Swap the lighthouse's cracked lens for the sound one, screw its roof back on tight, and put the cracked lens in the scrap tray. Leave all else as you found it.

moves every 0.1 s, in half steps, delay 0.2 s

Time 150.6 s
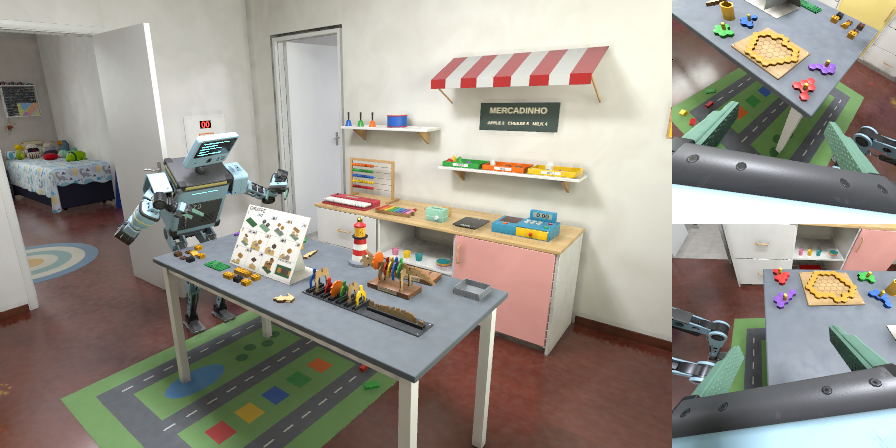C516 R310645825565555553573473437110e217664814 L403650929488556418402505518110e376666999

hold
R500496500 L500496500
R500486500e498484500 L500486500e500492498
R500474500e494468502 L500474500e500480496
R498462500e494458502 L500464500e500470498
R500454500e498454500 L500454500e504464498
R500446500e502448498 L500446500e508456497
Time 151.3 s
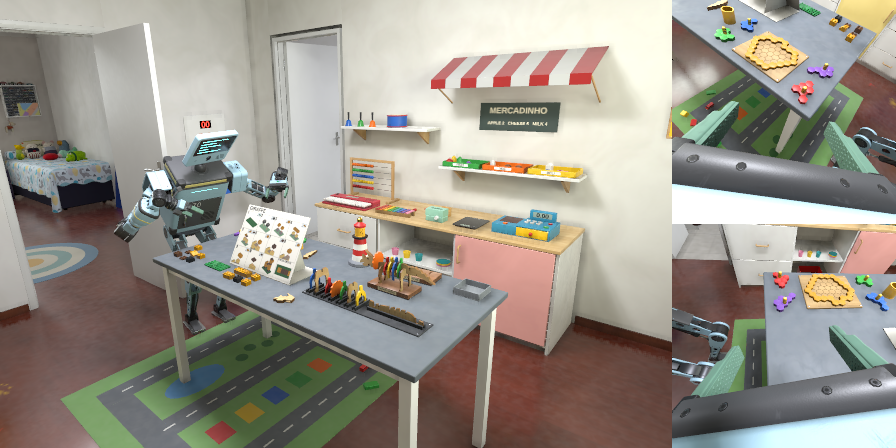C516 R310639825565554553573473437110e217658815 L403644929488556418402505518110e377662999

R500448500e500450500 L500448500500500500500e506456500
R500456500498500498500e498454502 L500456500e502460500
R500460500e498458502 L500460500e500462500
R500458500500500500500e498458502 L500458500e502462500
R500458500e500456502 L500458500e502462498
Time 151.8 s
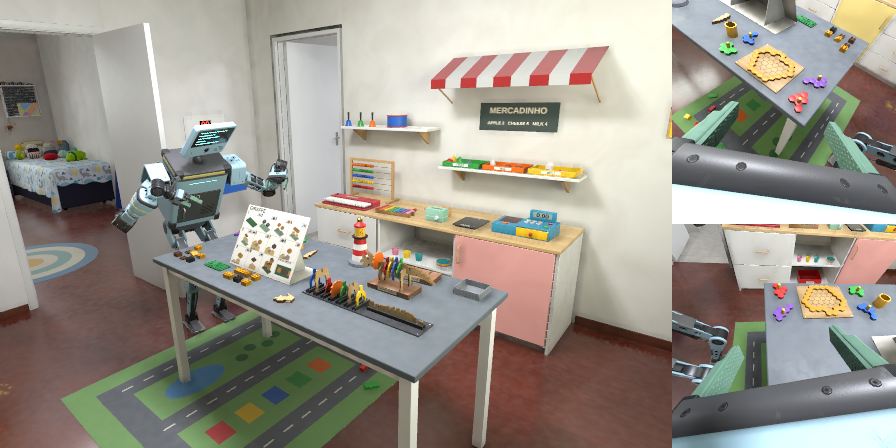C516 R310626825566554552573472437110e216644815 L402631929488556418402505518110e378650999

R500456500e500454502 L500456500500500498500e502460498
R500456500e498454502 L500456500e502460500
R500460500e498458502 L500460500e500462500
R500460500e498458502 L500460500e502462500
R500462500e498460504 L500462500e500464500
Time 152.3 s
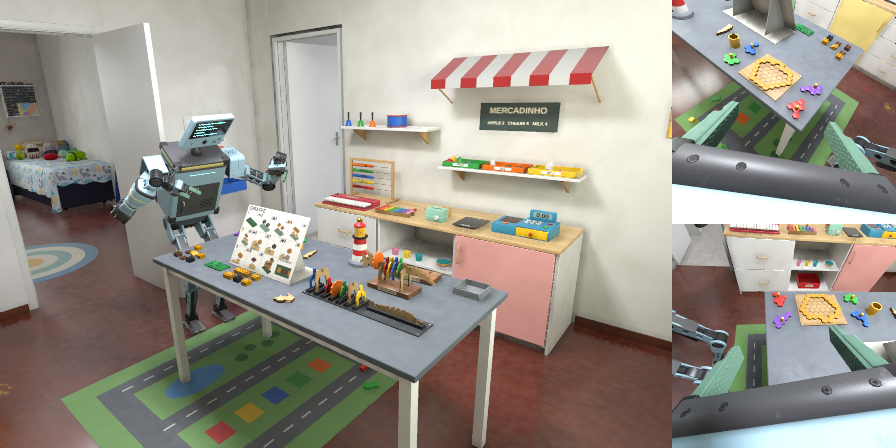C516 R310614825566554552573472437110e216632815 L402619929488556418402506518110e379639999

R500462500e498458504 L500462500e500464498
R500462500e496456504 L500460500e500462498
R500468500e495458506 L500466500e496464500
R500478500e493464509 L500478500500500502500e492468501
R502492500502500502500e495478506 Le494482500
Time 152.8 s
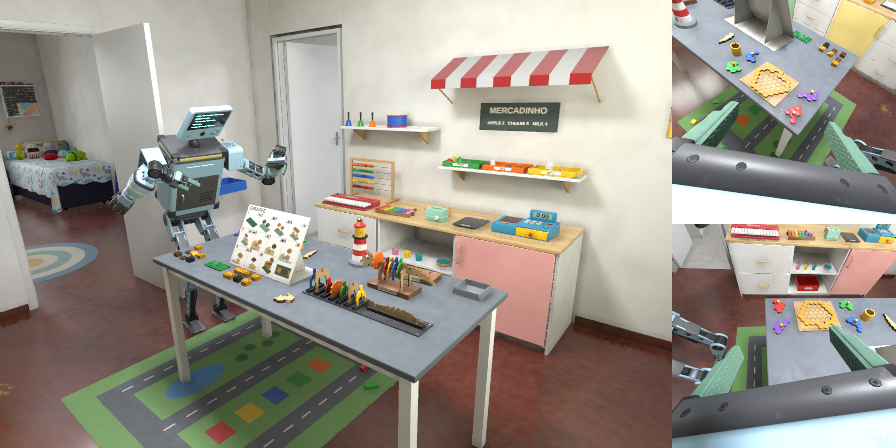C516 R310603825566554552573472437110e216620816 L402608929488556418402506518110e379629999

Re498494502 L500502500
R500502500
hold
L500496500
hold
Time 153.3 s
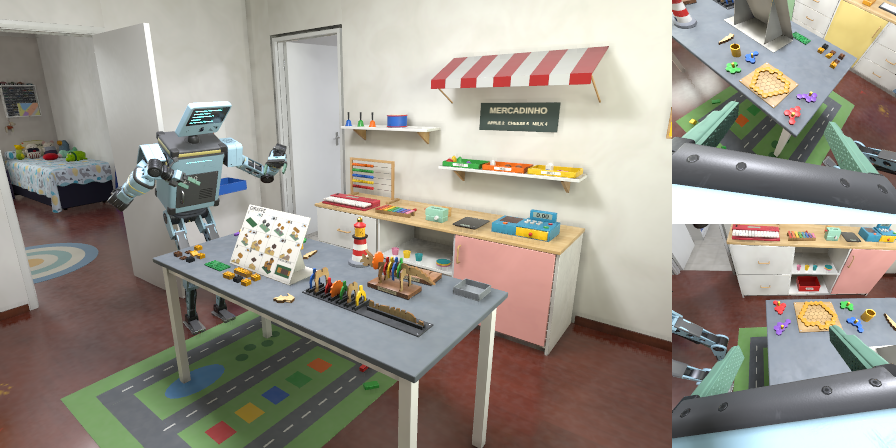C516 R310603825565555553573474437110e215618817 L403608929488556418402505518110e377627999

hold
B500502499
B500503497
B500505495
B500507494
B499508492
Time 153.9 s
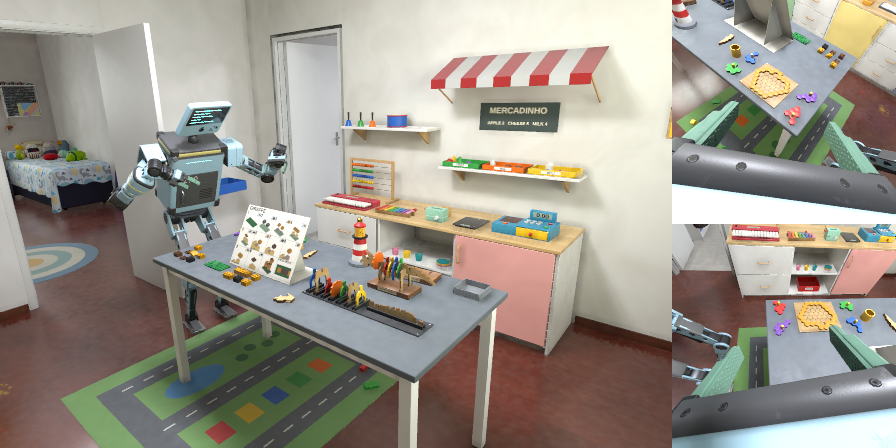C516 R310603825565555552573474437110e215618818 L403607929487556418402505519110e379627999

B499510491
B500511490
B500513488
B500515486
B499516485
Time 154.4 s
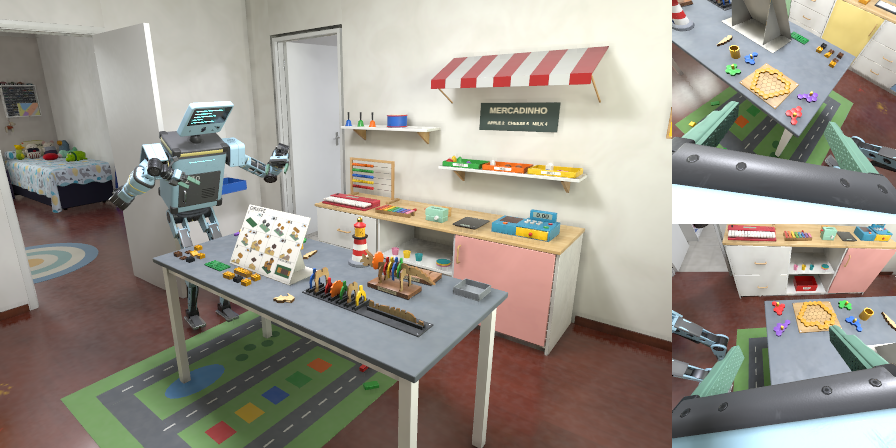C516 R310603827567554550571473434110e215618824 L406607928484556418403505522110e386627999

B499517484
B499519483
B500520482
L502500500 B500522480
B500523478
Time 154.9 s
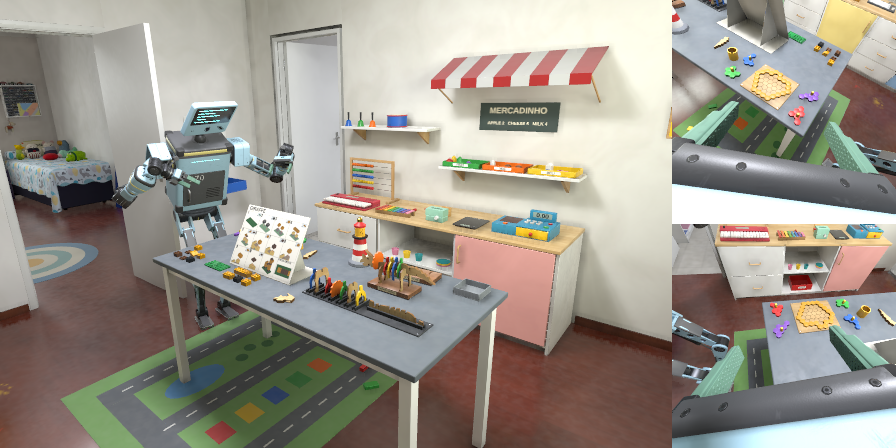C516 R310603831570554546566473430110e214618834 L412607926480556419404505528110e398627999

B499525477
B499526477
B499527475
B500528474
B500529473
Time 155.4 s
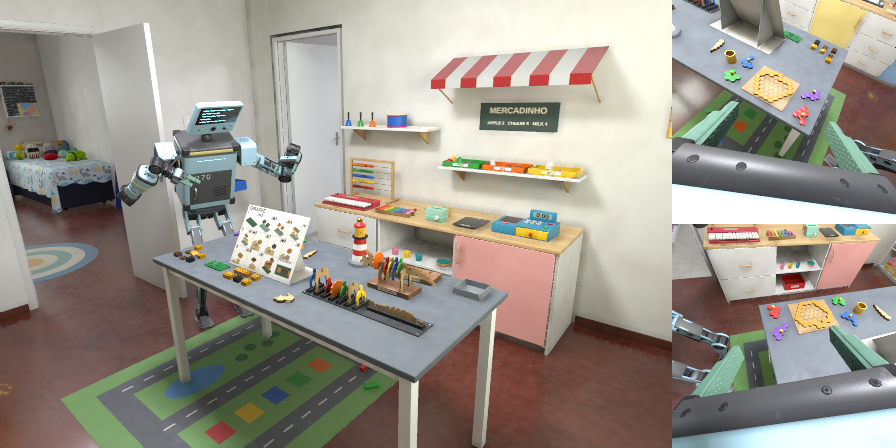C516 R310603837574554540560473425110e215618849 L420607923473556421407505536110e415627999

B499530472
B499531471
B500533470
B500534469
B499534468
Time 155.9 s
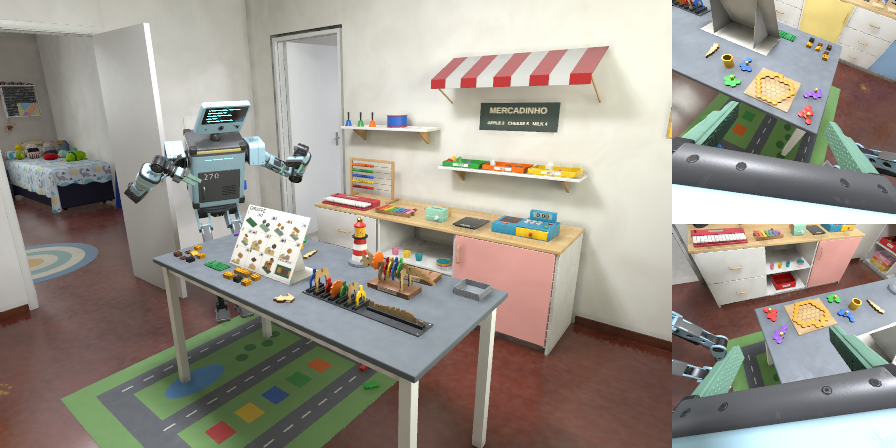C516 R311603844578554532552473419110e218618866 L430607917464556425411505546110e436627999

B499535468
B500536467
B500537466
B499537466
B499538465
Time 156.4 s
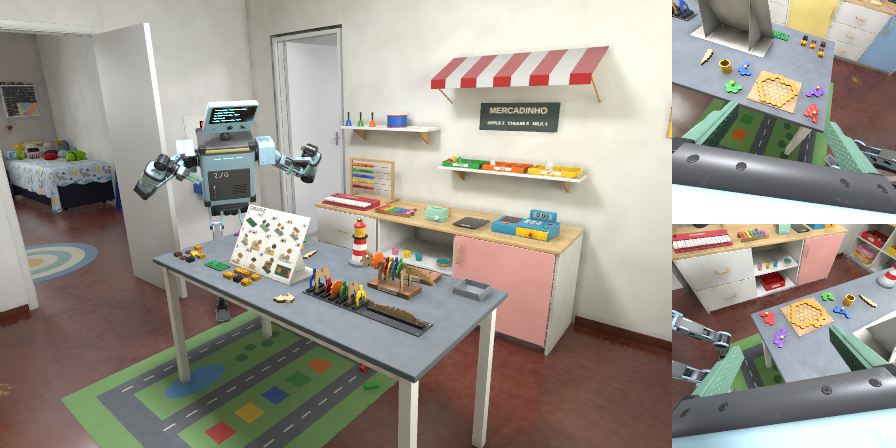C516 R313603852581554522541473413110e224618885 L440607910455556430418505557110e458627999

B500538465
B500539464
B500540463
B499540463
B499540463
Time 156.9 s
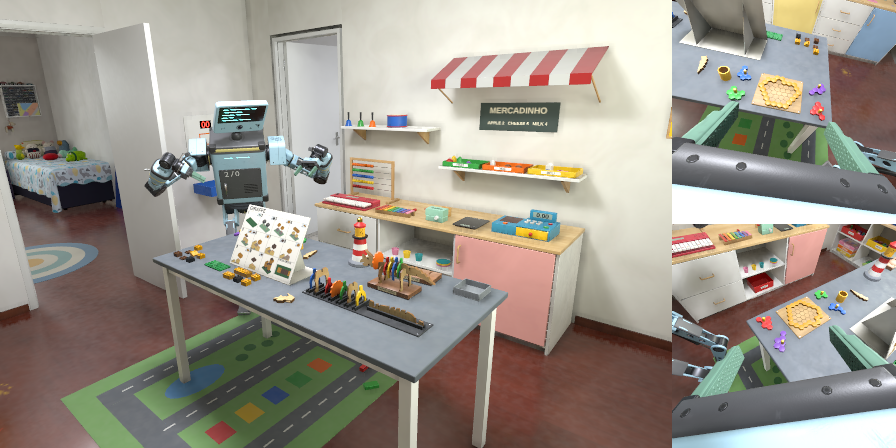C516 R317603859583554511529473408110e233618905 L450607900446556437426505567110e481627992

B500541463
B500541463
B500541463
B499541462
B499541462
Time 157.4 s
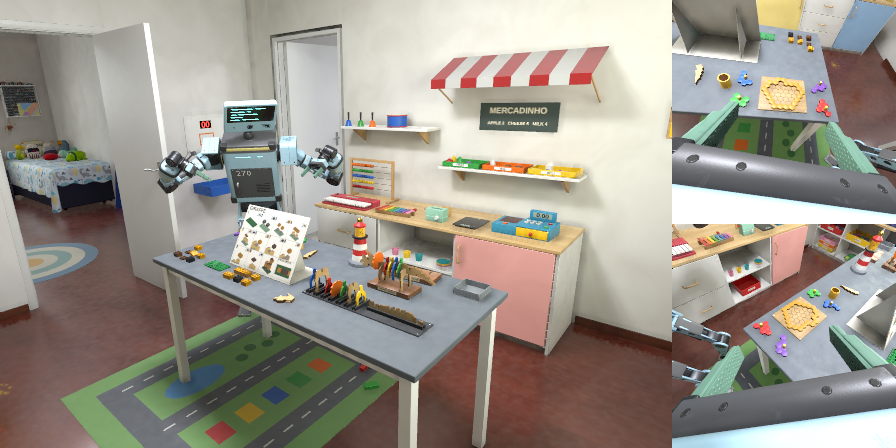C516 R322603867584554499516473405110e245618924 L460607888438556445436505577110e503627975

B500540462
B500540463
B500541463
B500540463
B499540463
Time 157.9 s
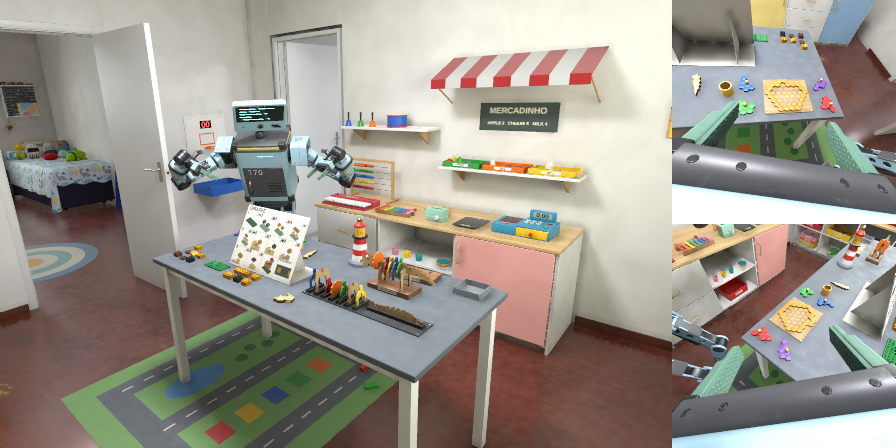C516 R327603875583554487502473404110e260618942 L467607876431556454448505585110e523627955

B499539464
B500539464
B500538465
B499538465
B499537466
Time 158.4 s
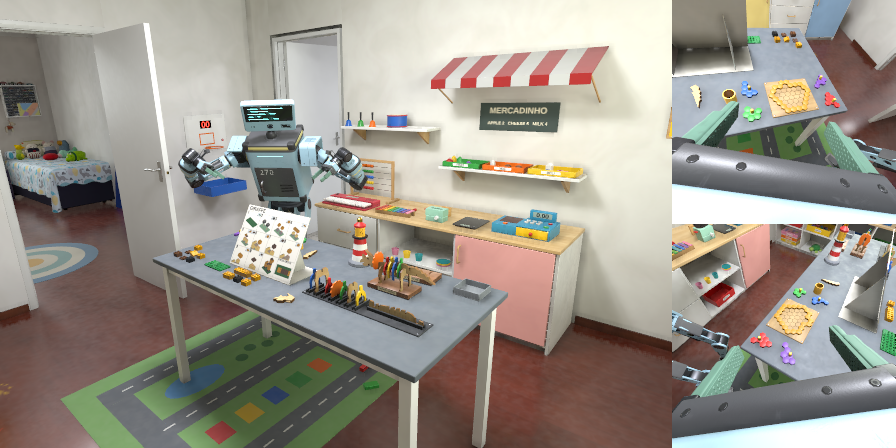C516 R334603881580554475488473404110e276618957 L472607862425556465461505592110e538627933

B500536467
B500535467
B500535468
B499534469
B499533470
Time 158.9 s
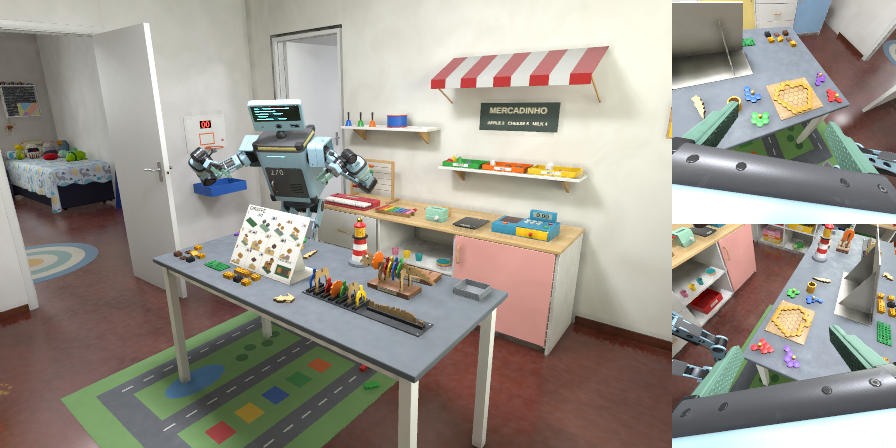C516 R341603886576554465476473407110e293618969 L475607849421556475473505596110e550627912

B499532470
B500531471
B500530473
B499529474
B499527475
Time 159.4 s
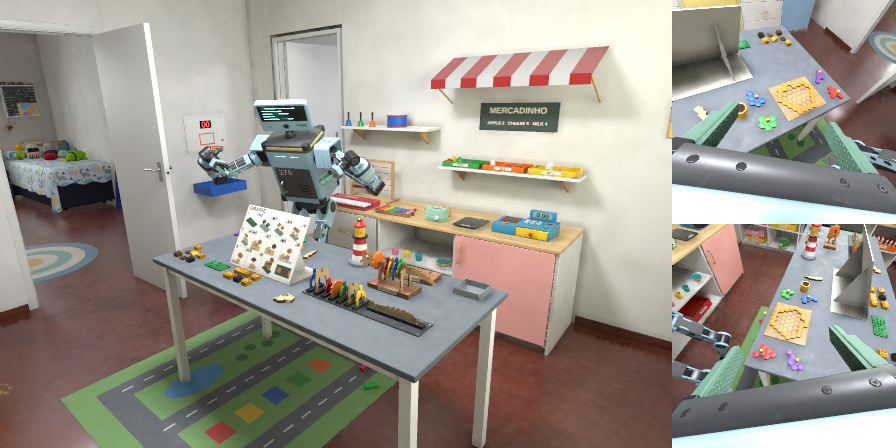C516 R347603889572554457466473410110e309618977 L477607838418556484484505599110e558627892

B500526475
B500525477
B499524478
B499522479
B499521481
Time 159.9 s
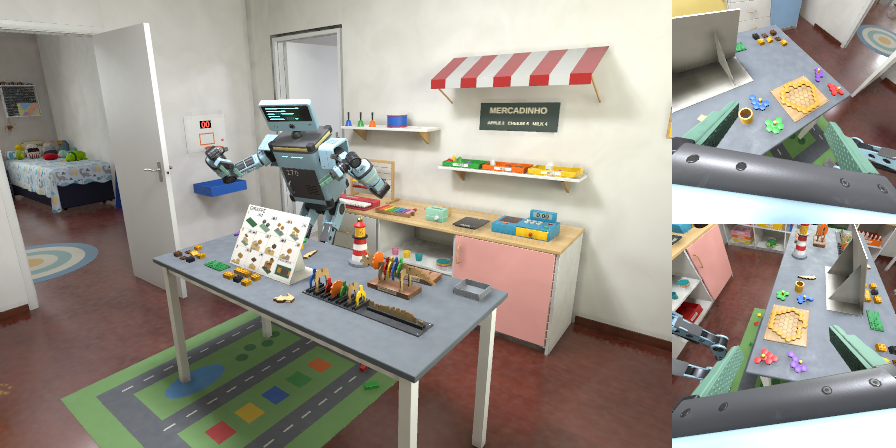C516 R353603891567554450457474413110e323618982 L477607828417556491493505600110e563627875

B500520482
B500518483
B500516485
B499515486
B499514488
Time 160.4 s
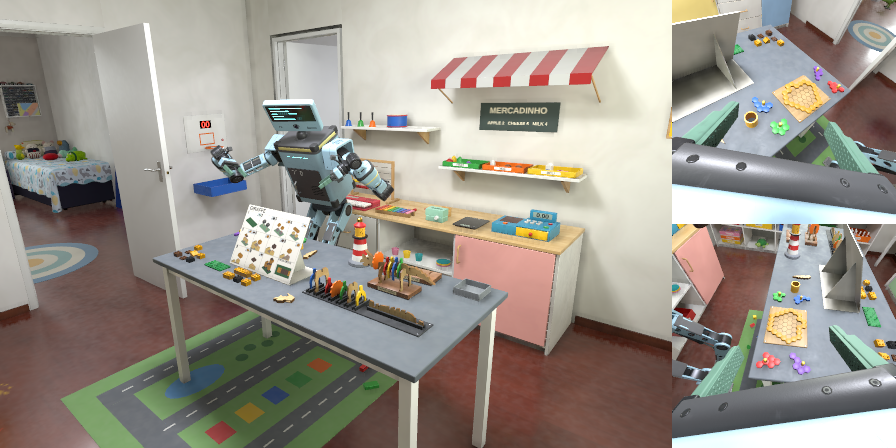C516 R357603893564555446451474417110e333618985 L477607821417556497500505600110e565627862

B499512489
B500510490
L498500500500500498500 B500509492
B500507494
B500506495
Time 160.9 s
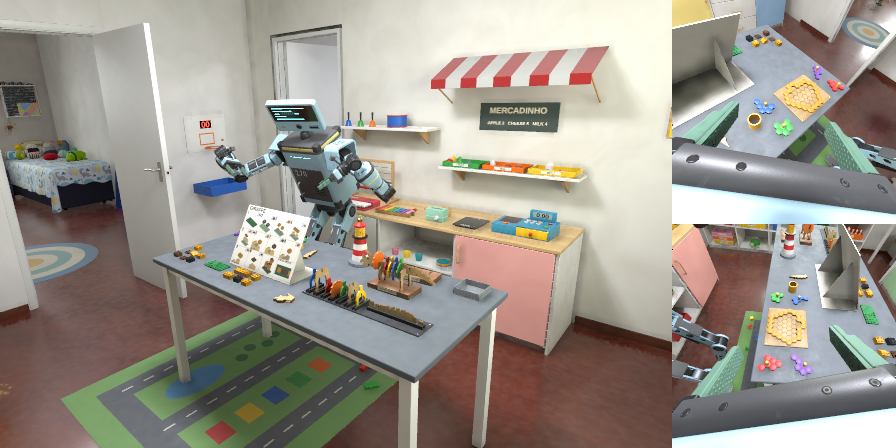C516 R360603894561555443448473419110e340618987 L476607817417556501505505600110e567627854

B500504496
B500502497
hold
hold
hold
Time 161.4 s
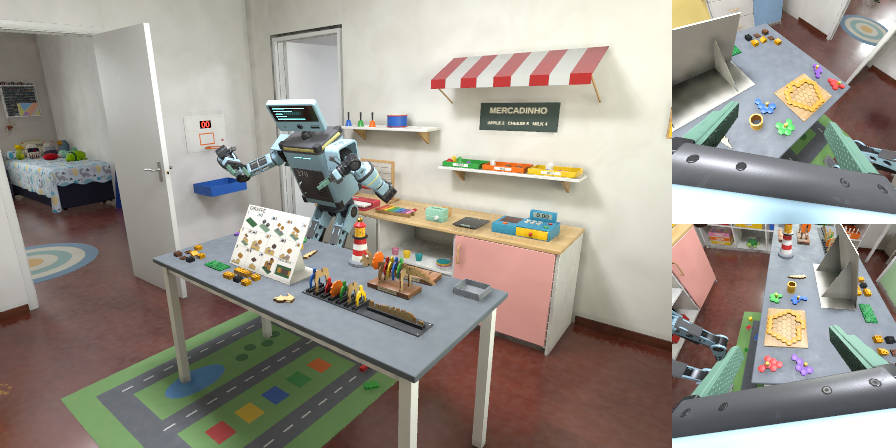C516 R361603894560555442447474420110e341618987 L476607815417556502506505600110e567626851

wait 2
B499502500
B498504500
B497505500
B498504500
hold
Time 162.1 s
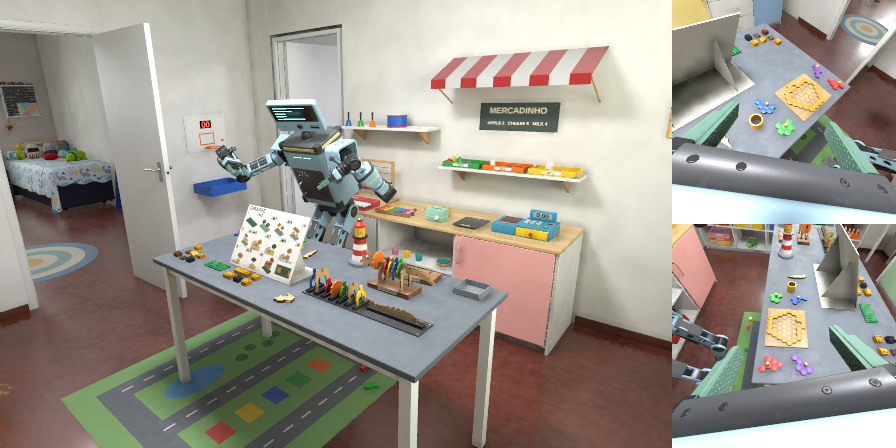C516 R362603894560554442447473420110e343618987 L477607815417556502506505600110e568626851

hold
hold
hold
hold
hold
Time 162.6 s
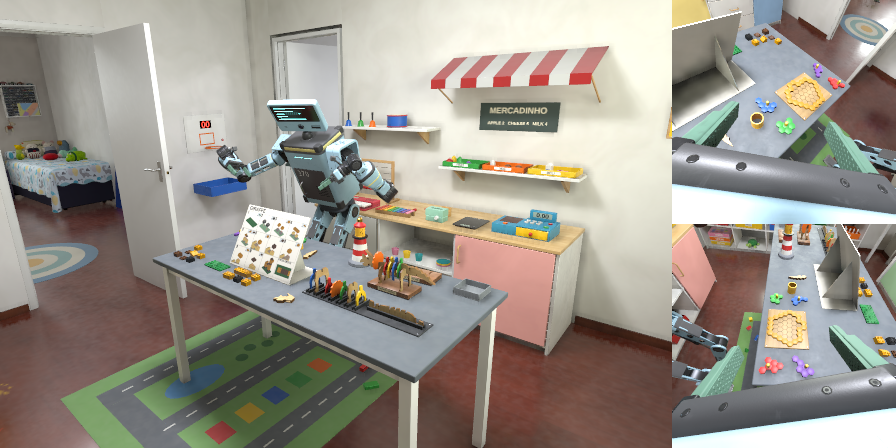C516 R362603893560554442447474420110e343618987 L477607815417556502506505600110e569626851

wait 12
B500499500
B502496499
B504492499
B505488499
B506485498
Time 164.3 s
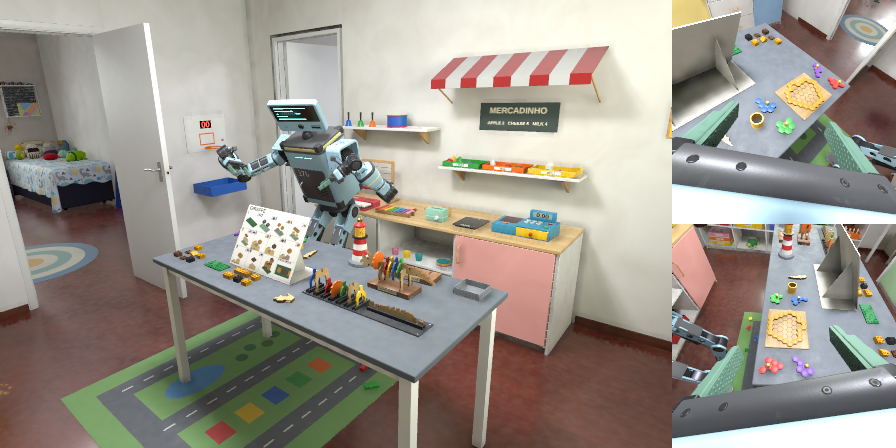C516 R362602894560555442447473420110e342618988 L477607815417556502506505600110e567626851

B508482497
B509479497
B510476497
B511473496
B513470495
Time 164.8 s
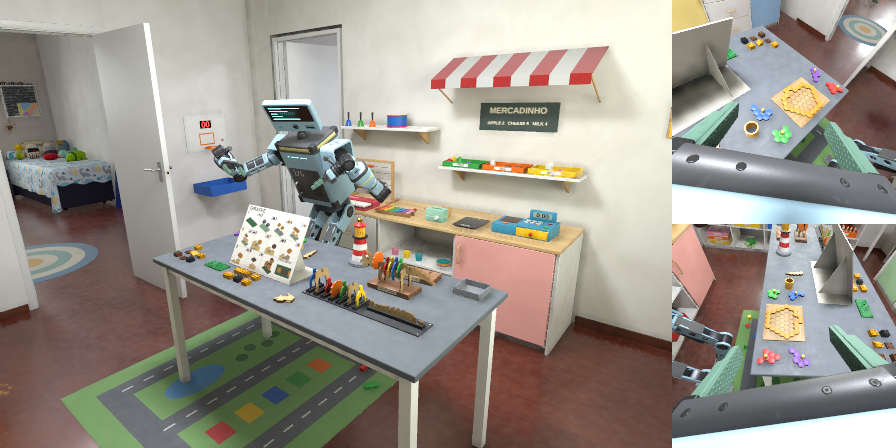C516 R351603898560555441446473420110e331618993 L465607818417556503507505600110e555626854

B514468495
B514466495
B515464495
B515463495
B516463495
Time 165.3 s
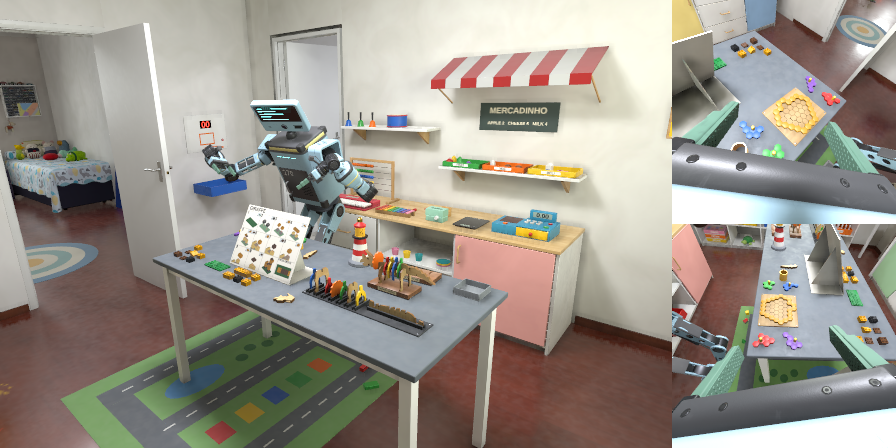C516 R333603907559555440444474421110e314618999 L445607825417556504509505599110e535626859

B516462495
B516462494
B516462494
B516462495
B516463495
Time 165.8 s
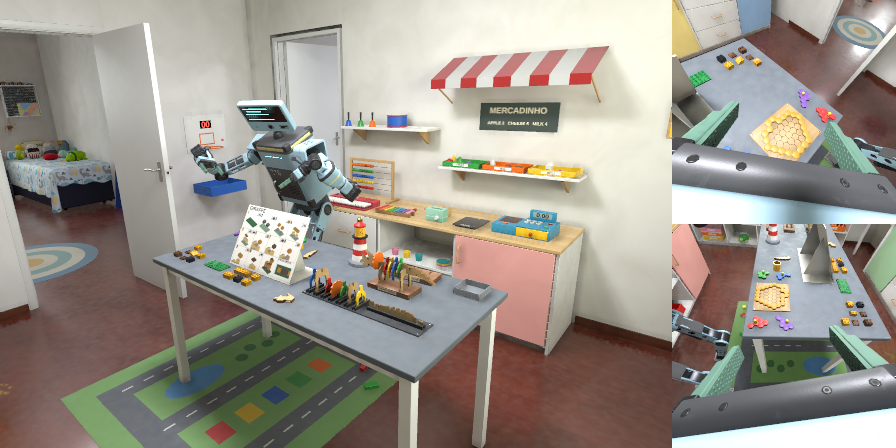C516 R310603918557555439443473422110e294618999 L421607833418556506511505599110e512626866

B515464495
B514465495
B514467495
B513470495
B512472496
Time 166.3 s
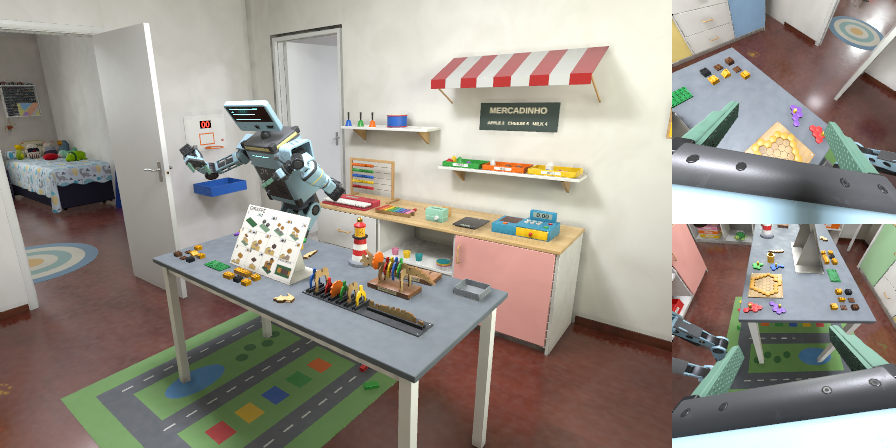C516 R290603928556555438441473423110e275618999 L399607842418556508513505599110e490626872

B511475497
B510477497
B508481497
B506484498
B505487498
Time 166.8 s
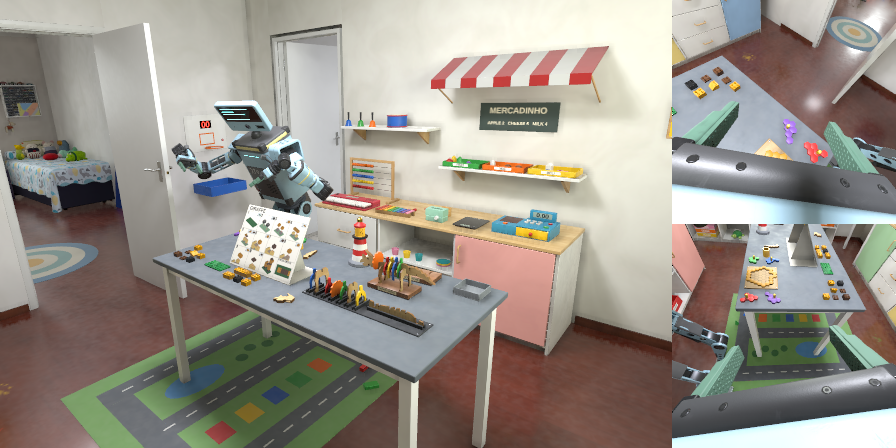C516 R275603936555554437440474424110e262618999 L383607848418556509514505599110e475626877

B504491499
B503495499
hold
B504497504
B511493511
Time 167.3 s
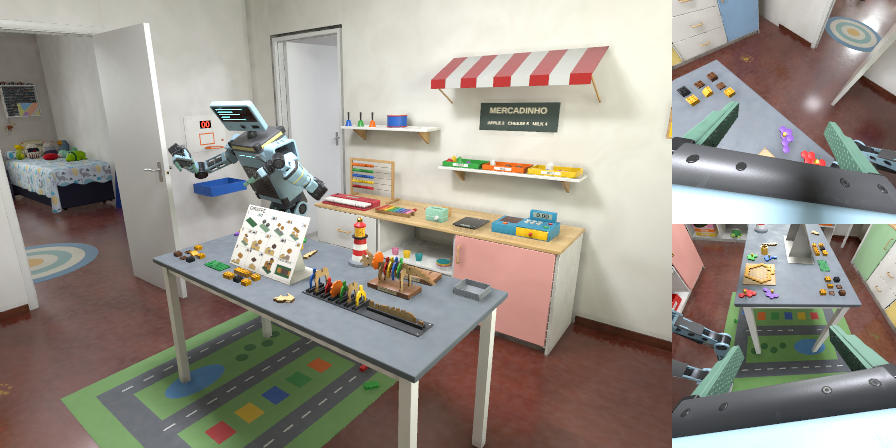C516 R269603939555554437440474425110e258618999 L377607851418556509515505599110e471626878

B519487518
B526483525
B533479531
B539475536
B544472541
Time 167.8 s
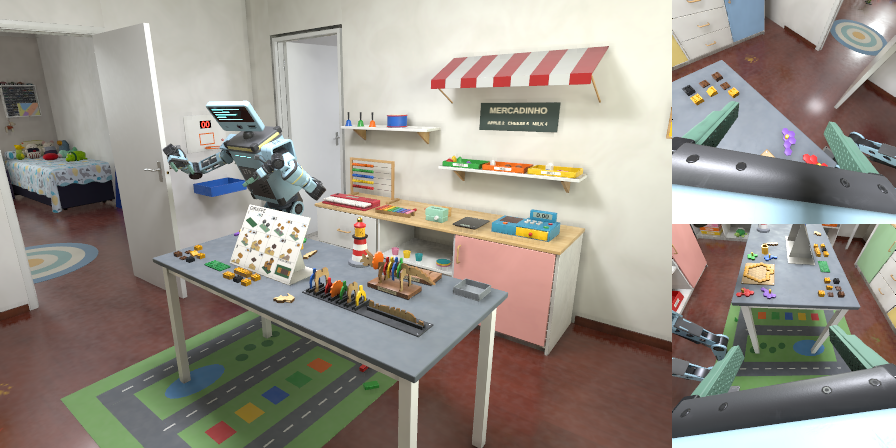C516 R262603930559555440445473421110e242618999 L375607848417556504509505599110e465626883

B548470546
B552468549
B554467551
B556466552
B556466552
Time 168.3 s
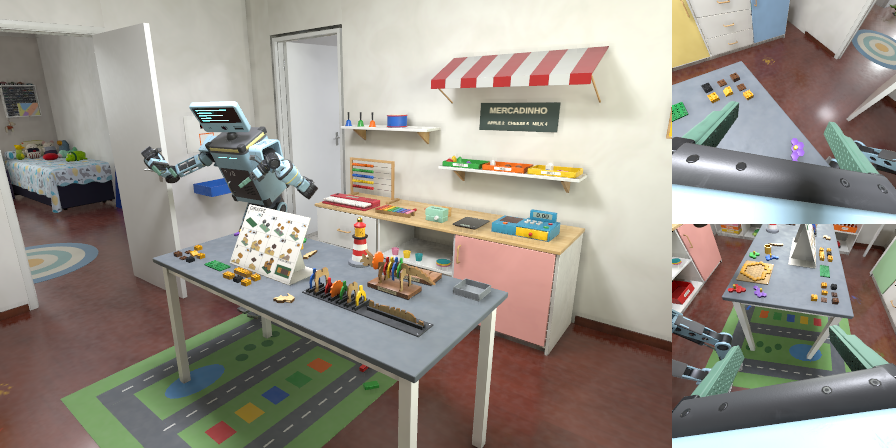C516 R243602903568555451459473413110e207618988 L368607841418556490492505600110e451626891

B555467551
B553468550
B550469548
B547471544
B541474539
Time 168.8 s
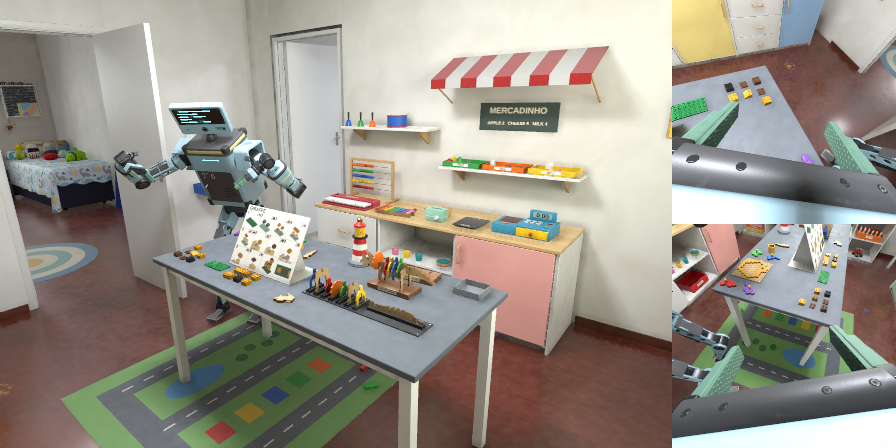C516 R228603867576555466477474406110e176618945 L362607831421556474472505596110e434626897

B536478534
B529482528
B523485522
B515489515
B508494508
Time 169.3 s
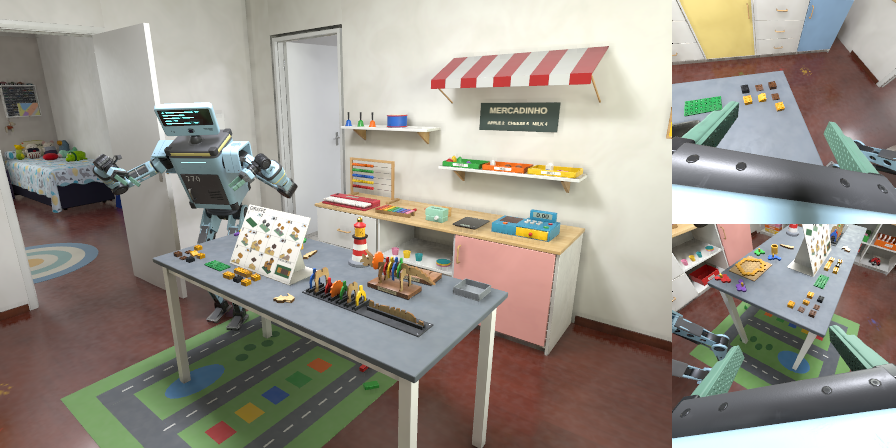C516 R221603842580555476489474404110e161618915 L360607824426556464460505591110e424626898

B504498502
B505497501
B510494504
B517489506
B524485508
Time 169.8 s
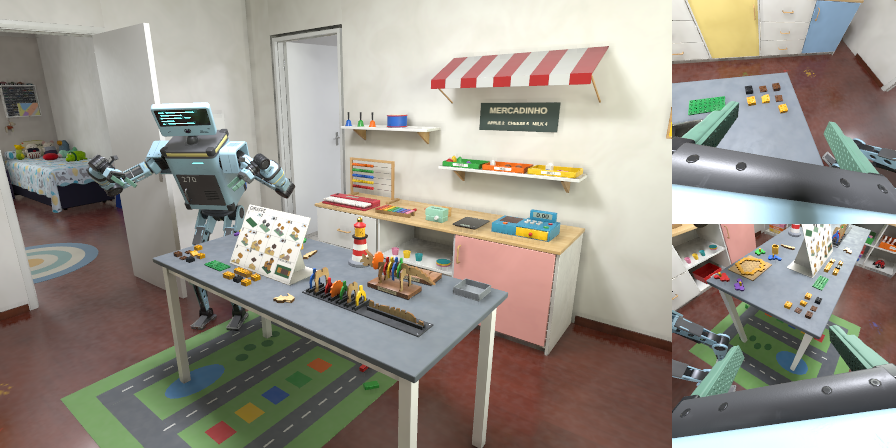C516 R221602837581555478492473404110e158618909 L359607823426556462458505591110e421626897

B529481510
B534479512
B538476513
B543473514
B547470516
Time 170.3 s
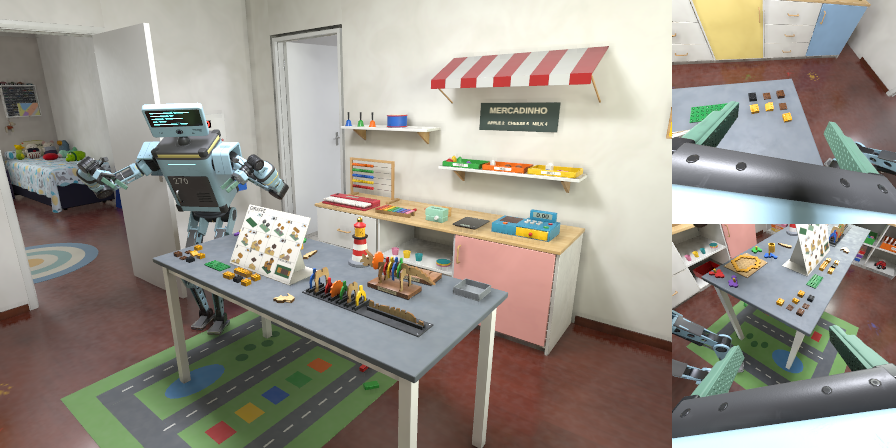C516 R211602822582555481495473404110e145618890 L350607813428556460455505589110e408626889

B550469517
B553467518
B556465519
B558464520
B560464520
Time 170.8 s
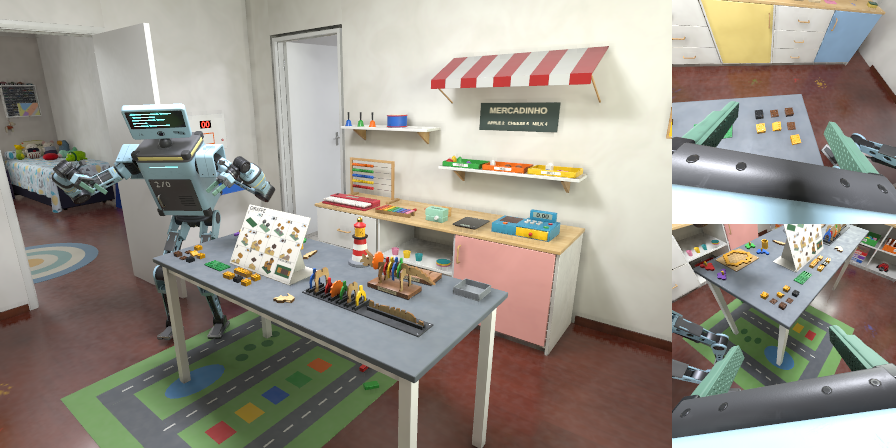C516 R196602794583555486501473404110e125618857 L336607794430556455449505586110e388626873

B560463520
B560463520
B559463520
B558464520
B557465520
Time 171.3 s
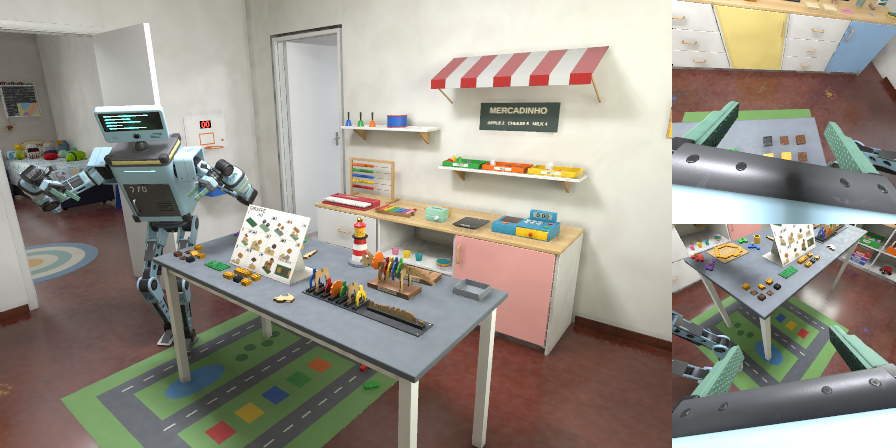C516 R181603759583555492509474404110e105618816 L320607770434556450442505582110e366626853

B555466519
B552468518
B549470516
B545472515
B541474514
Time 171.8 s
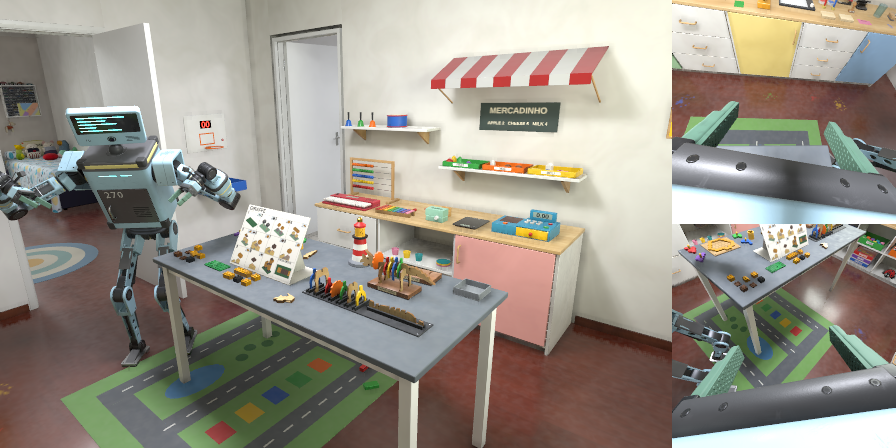C516 R169603726584554499516474405110e090618779 L307607747438556445437505577110e348626834

B536477512
B531480511
B526484509
B520487507
B514491505
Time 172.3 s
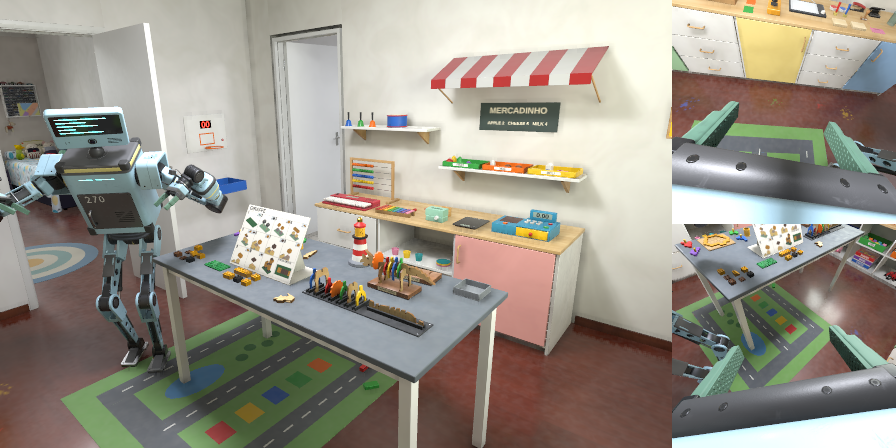C516 R162603704584554503520474406110e082618754 L299607731441556442433505574110e336626821

B509494503
B504498502
B504498505
B508496512
B514492522
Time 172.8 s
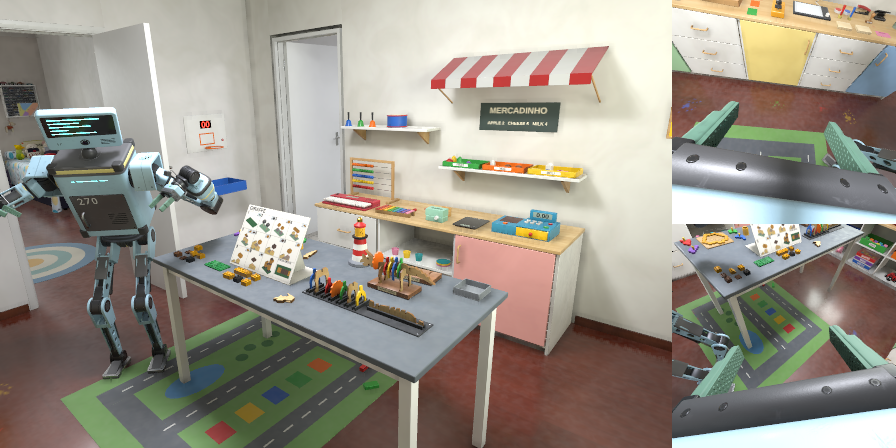C516 R161603697584554504522474406110e080618747 L297607727442556442432505573110e334626818

B521489531
B527486539
B532483546
B536481553
B541479559
